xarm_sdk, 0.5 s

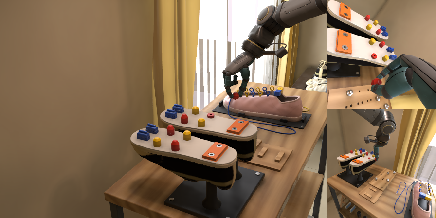R 509 -63 198, 0 0 -100, 70 71 0, 6, tips 13 26 104, 13 51 105, 6 38 53. Base. Camera 142 851 612, 50 -76 -42, -85 -53 -6
arm.set_servo_cartesian([508.8, -63.3, 198.5, -179.8, 0.2, 135.4])
arm.set_gripper_position(63)
arm.move_thumb(12.7, 25.8, 104.2)
arm.move_index(13.2, 51.0, 105.0)
arm.move_middle(5.7, 37.6, 52.5)
base.move(0.0, 0.0, 0.0)

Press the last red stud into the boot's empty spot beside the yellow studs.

arm.set_servo_cartesian([543.9, 19.4, 192.0, -179.9, 0.1, 135.4])
arm.set_gripper_position(0)
arm.move_thumb(15.5, 46.3, 96.6)
arm.move_index(16.6, 32.0, 96.8)
arm.move_middle(5.7, 37.1, 53.2)
base.move(0.0, -0.2, 0.0)
